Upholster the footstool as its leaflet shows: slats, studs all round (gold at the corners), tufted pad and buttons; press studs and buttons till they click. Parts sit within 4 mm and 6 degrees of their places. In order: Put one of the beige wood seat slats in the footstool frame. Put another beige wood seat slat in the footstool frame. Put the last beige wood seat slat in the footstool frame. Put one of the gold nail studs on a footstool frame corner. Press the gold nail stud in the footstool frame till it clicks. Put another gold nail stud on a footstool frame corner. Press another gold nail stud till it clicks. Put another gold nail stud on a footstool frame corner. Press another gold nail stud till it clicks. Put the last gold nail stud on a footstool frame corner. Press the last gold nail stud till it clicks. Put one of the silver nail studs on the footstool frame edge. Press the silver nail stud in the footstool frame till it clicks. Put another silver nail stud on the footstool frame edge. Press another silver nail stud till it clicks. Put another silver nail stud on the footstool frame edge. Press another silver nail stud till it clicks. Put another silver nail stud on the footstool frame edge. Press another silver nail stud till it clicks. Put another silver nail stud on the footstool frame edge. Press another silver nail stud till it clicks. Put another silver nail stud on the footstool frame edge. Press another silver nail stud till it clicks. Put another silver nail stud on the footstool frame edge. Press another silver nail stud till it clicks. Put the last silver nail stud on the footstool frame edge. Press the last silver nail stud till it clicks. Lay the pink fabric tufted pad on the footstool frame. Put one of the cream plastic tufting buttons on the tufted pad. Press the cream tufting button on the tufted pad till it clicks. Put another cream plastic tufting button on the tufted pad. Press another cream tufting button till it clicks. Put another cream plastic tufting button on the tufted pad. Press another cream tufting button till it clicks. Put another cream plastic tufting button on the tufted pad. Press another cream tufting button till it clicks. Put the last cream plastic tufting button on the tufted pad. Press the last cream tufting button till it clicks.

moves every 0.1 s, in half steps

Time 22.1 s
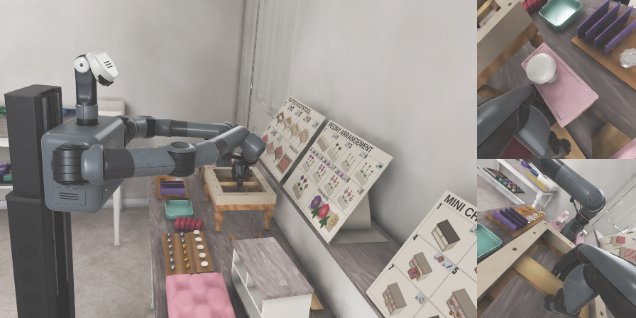C518 R513651643498600506479494598031t517522624i526569625m506569624r486543556e466600549 L494675718493587549486450586044t517484624i526423625m506423625r487460567e411619703

L495530521
L492510536
L491500543
L491498543
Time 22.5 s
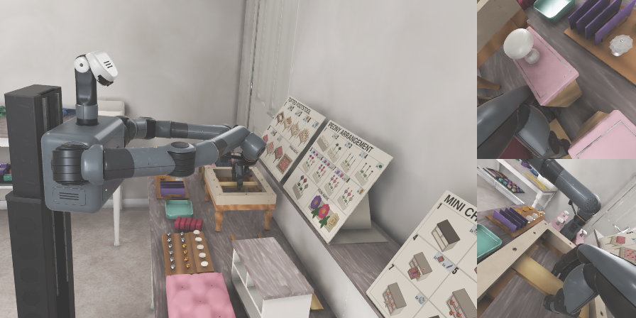C518 R513651643498600506479494598031t517522624i526569625m506569624r486543556e466600549 L493678726493587549486450586044t517484624i526423625m506423625r487460567e411621702

L493498542
L493500542
L491500543
L490498541
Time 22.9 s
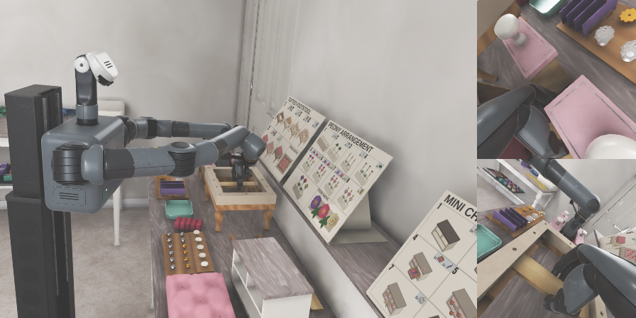C518 R513651643498600506479494598031t517522624i526569625m506569624r486543556e466600549 L491678735493587549486451586044t517484624i526423625m506423625r487460567e412620702

L491498539
L494500532
L496500518
hold
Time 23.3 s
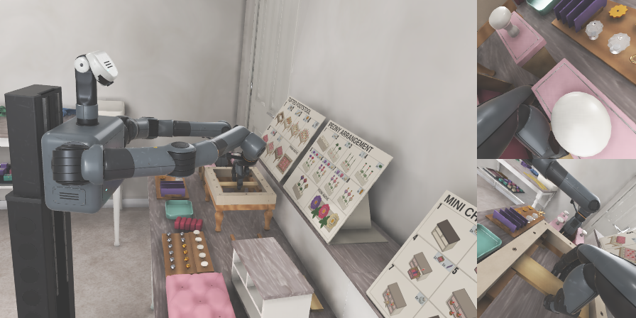C518 R513651643498600506479494598031t517522624i526569625m506569624r486543556e466600549 L490678740493587549486451586044t517484624i526423625m506423625r487460567e414620702

L500498500
hold
Rt500511498i500495499m500495499 Lt500502500i500497500m500497500
Rt500504500i500498500m500498500 Lt500504500i500496500m500496500
Rt500499500i500501500m500501500
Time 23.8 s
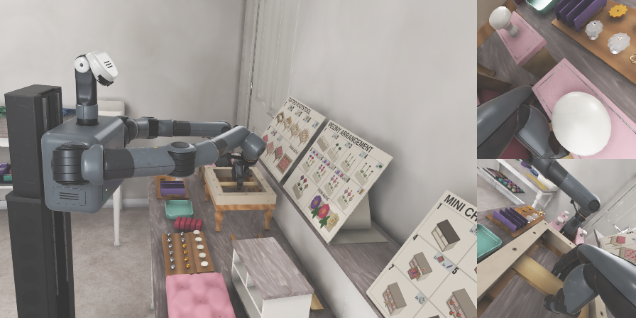C518 R513651643498600506479494598032t517521624i526570625m506570625r486543556e466600549 L490678741493587549486450586048t517485624i526421625m506421625r487460567e414620702

Rt500499500i500501500
Rt501498500i500502500m500502500
Rt500498500i500502500m500503500
Rt500496500i500505500m500505500r500499502
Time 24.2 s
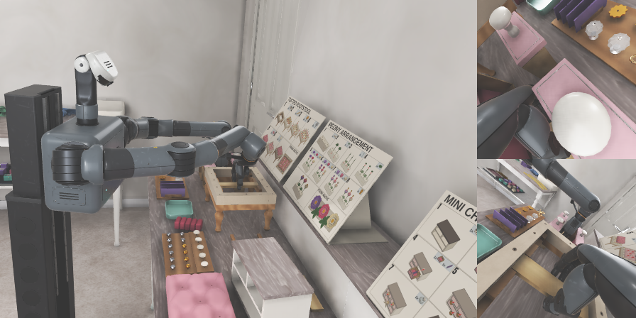C518 R513651643498600506479494598037t517519624i526572625m506572625r486543556e466600549 L490678741493587549486450586051t517487624i527420625m506419625r487460567e414620702

Rt500498500r500499505 Li500499500
Rr500499505
Rr500499505
R500498500r500499505 L499496498
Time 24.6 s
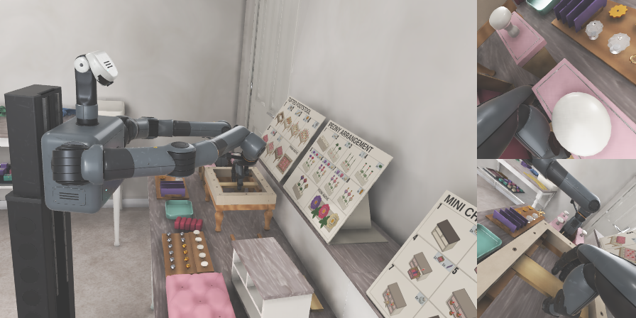C518 R513651643498600506479494598043t517517624i526576625m506576625r487541562e466600549 L490678741493587549486450586052t517488624i527420625m506419625r487460567e414620702

R500482500r500499505 L501482497i500498500
R498464496500502500500t500501500 L502462495i500499500
R496446480500508500500 L500442496
R491436457498514501500e519454424 L498432496i500501500
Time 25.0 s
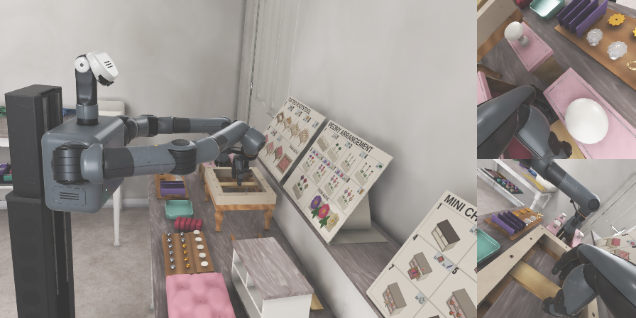C518 R513645642498600506481494598042t517517624i526576625m506576625r487540567e468597545 L490671740493587549486450586052t517488624i527418625m506419625r487460567e413617703

R486442431498524501500e518440389 L499426498
R478456412498532501500e509442368 L500426500500498500500
R475464405498536501500e494440370 L499430507497490499500
R473464406498536501500e479438384 L500436513492480498500
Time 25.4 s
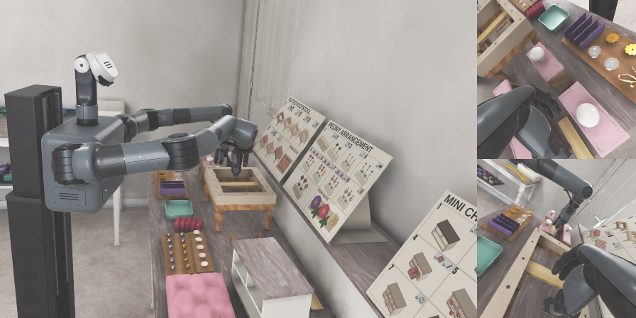C518 R510634625500600505504495600042t517517624i526576625m506576625r487540567e470584520 L490655740492587549483451585052t517488624i527419625m506419625r487460567e414611703

R473462406498536501500e467438395 L503452519489472497500
R473462406496534502500e457440405 L503468523488466495500
R475462407496534502500e450444413 L504480525488464495500
R477462406496536502500 L503486523488466495500
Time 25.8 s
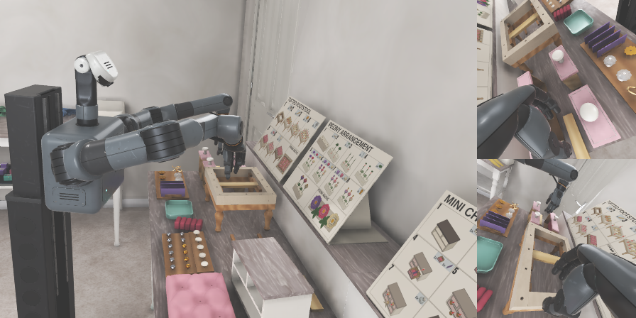C518 R504626604501600504530496595042t517517624i526576625m506576625r487540567e461571498 L490647745485591538462460583052t517488624i527419625m506419625r487460567e418609702

R477462406496536502500 L503492523490466494500
R475462407496536502500 L503494523490466494500
R475462407496534502500e431472434 L503494523489466492500
R478462407496534502500e427476439 L501496524489464492500
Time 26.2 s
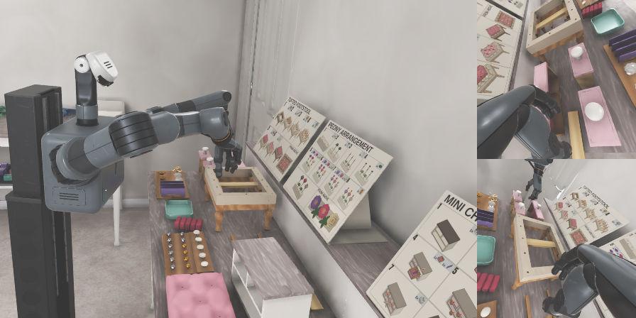C518 R499618584501600502554497584042t517517624i526576625m506576625r487540567e446564481 L491646749482595525440469573052t517488624i527419625m506419625r487460567e422609702

R478464412496534502500 L501498524491466491500
R481466417496532502500 L502500526491466491500
R486474439496522502500 L501500524493466490500
R493484461496514502500 L501500524493466490500
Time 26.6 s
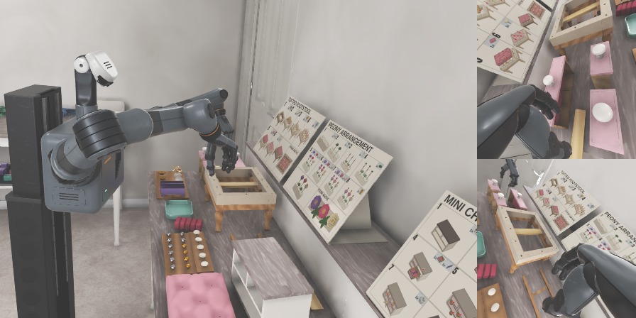C518 R495611567501600501572498570042t517517624i526576625m506576625r487540567e432563470 L491646754483598513421479557052t517488624i527419625m506419625r487460567e423609701

R497492481496508502500 L501502524493466490500
L501506524493464488500
L500506525495464487500
L499506523495466487500e462502509
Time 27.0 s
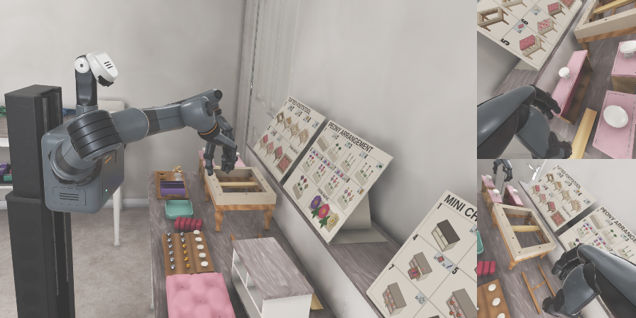C518 R495610564500600500574500567042t517517624i526576625m506576625r487540567e431563469 L491647759489599504407488535052t517488624i527419625m506419625r487460567e418610703

L498504522493466488500
L498504522494466489500
L501508522496466488500
L500512521496470488500
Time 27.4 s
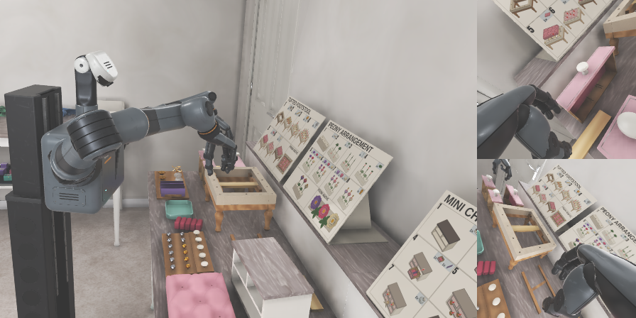C518 R495610564500600500574500567042t517517624i526576625m506576625r487540567e431563469 L492648763498600498401498510052t517488624i527419625m506419625r487460567e411611704

L499516514497478490500
L499520507497486495500
L499516503
hold
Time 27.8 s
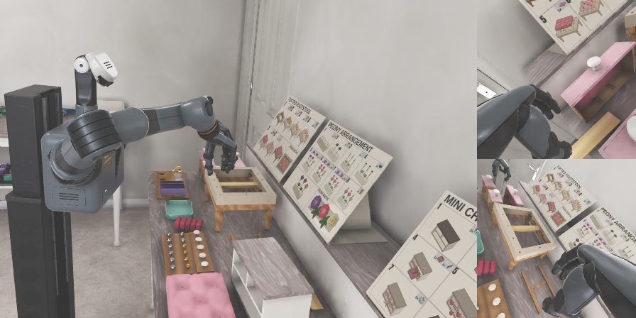C518 R495610564500600500574500567042t517517624i526576625m506576625r487540567e431563469 L492652765503600496400502499052t517488624i527419625m506419625r487460567e407614704

hold
hold
L496518500503500501500
L493538499
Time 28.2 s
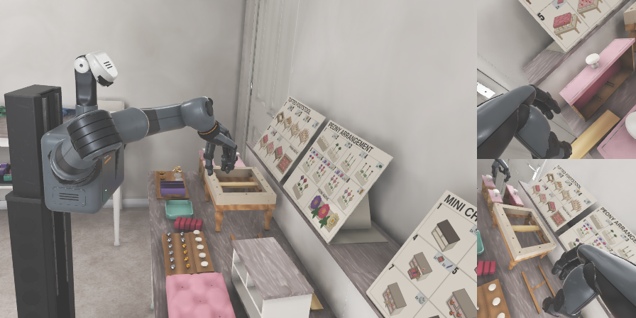C518 R495610564500600500574500567042t517517624i526576625m506576625r487540567e431563469 L491654765502600497400502499052t517488624i527419625m506419625r487460567e407614704

L494556501503502501500
L498564501
L500568500
L499568498
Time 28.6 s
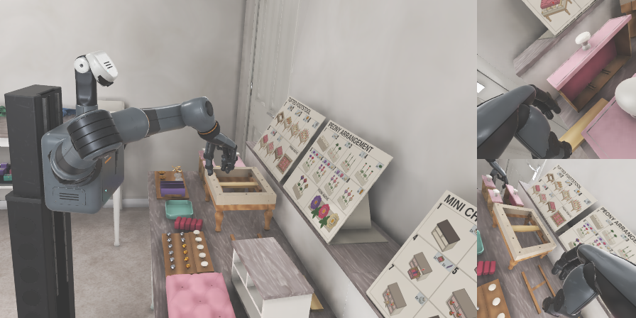C518 R495610564500600500574500567042t517517624i526576625m506576625r487540567e431563469 L491668765502600498400502500052t517488624i527419625m506419625r487460567e406620703

L499566498
L499564498
L500550500
L500536500
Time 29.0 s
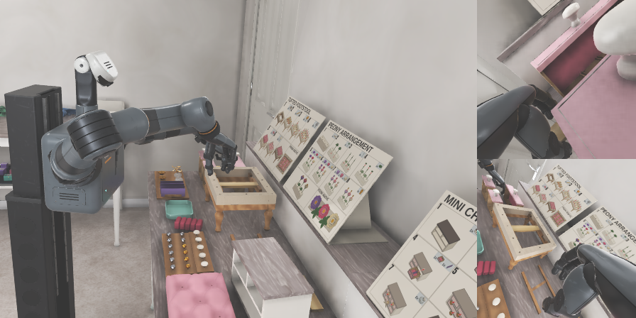C518 R495610565500600500574500567042t517517624i526576625m506576625r487540567e431563469 L490680765502600498400502500052t517488624i527419625m506419625r487460567e408626702

L500518500
hold
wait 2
L500504500
L500506500
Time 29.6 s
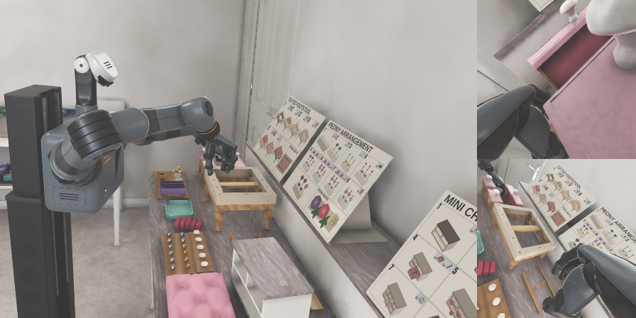C518 R495610564500600500574500567042t517517624i526576625m506576625r487540567e431563469 L491682765502600498400502500052t517488624i527419625m506420624r487460567e409627701

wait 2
Lt500495500i500505500m500504501
hold
Lt500495500i500505500m500505500
Lt500496500i499505500m500505500
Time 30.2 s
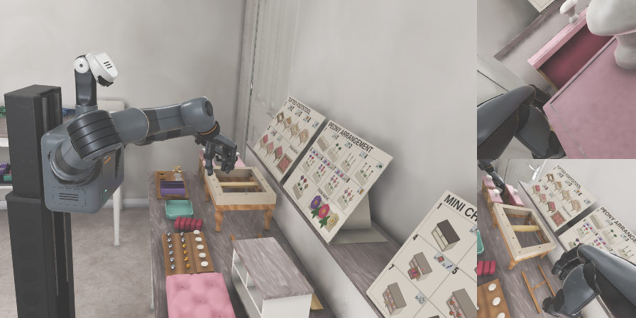C518 R495610564500600500574500567042t517517624i526576625m506576625r487540567e431563469 L491682765503600498400503500044t517484624i526424625m506421625r487460567e409627701

Lt500496500i499505500m500505500
Lt500496500i499506500m500505500
Lt500496500i499506500m500505500
Lt500495500i499506500m500505500
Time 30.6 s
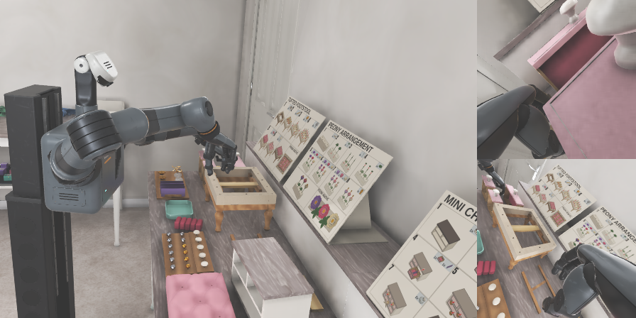C518 R495610564500600500574500567042t517517624i526576625m506576625r487540567e431563469 L491682765503600498400503500037t516481624i526428625m506427624r487460567e409627701

Lt501500500i500502500m500505500
Lm500505500
Lm500505500
Lt501494499i500506499m500501500
